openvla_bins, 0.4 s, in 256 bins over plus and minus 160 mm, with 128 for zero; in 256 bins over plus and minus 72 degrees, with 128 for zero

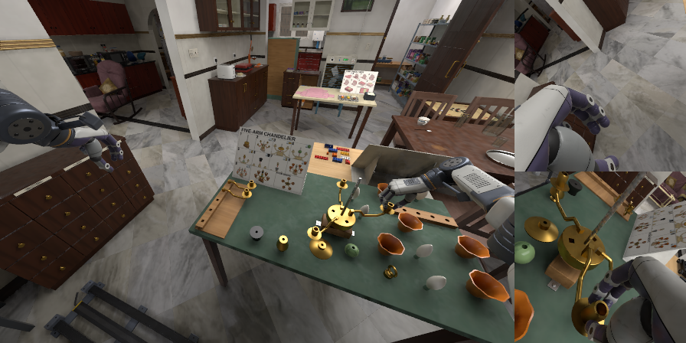R 521 135 674, -7 78 62, -95 -24 19, 16, tips 14 31 124, 24 62 126, 6 61 125, -10 43 56, -22 42 51. L -422 -28 500, -1 71 70, 18 69 -70, 34, tips 15 -22 124, 24 -71 125, 7 -71 126, -10 -40 66, -21 -39 59. Base. Head 0 40. Camera 1477, 0 -77 -64

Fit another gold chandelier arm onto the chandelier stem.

129 130 129 128 128 128 2 128 128 128 128 128 128 128 128 128 128 128 128 128 128 128 128 128 128 128 128 128 90 128 128 128 128 128 128 128 128 128 128 128 128 128 128 128 128 128 128 128 128
